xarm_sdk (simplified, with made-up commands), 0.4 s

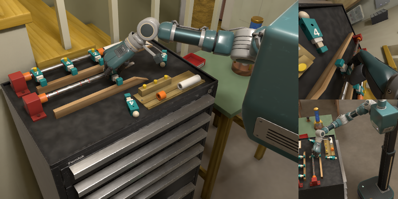R 654 -129 44, 43 -10 -90, 24 97 1, 14, tips 15 25 124, 15 64 125, 6 45 62, -10 42 56, -22 41 51. Base. Camera 19 472 651, 47 -61 -64, -78 -63 2
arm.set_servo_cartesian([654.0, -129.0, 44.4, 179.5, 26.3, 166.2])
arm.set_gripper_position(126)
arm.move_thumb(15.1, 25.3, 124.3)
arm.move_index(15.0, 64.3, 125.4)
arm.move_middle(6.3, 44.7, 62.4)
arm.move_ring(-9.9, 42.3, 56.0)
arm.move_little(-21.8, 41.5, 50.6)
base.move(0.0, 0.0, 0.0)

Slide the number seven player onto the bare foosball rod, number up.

arm.set_servo_cartesian([675.7, -38.5, 44.6, 179.4, 26.4, 166.2])
arm.set_gripper_position(4)
arm.move_thumb(16.1, 41.7, 119.5)
arm.move_index(17.3, 48.3, 120.5)
arm.move_middle(6.3, 44.7, 62.3)
arm.move_ring(-10.4, 41.8, 56.6)
arm.move_little(-21.4, 41.5, 50.5)
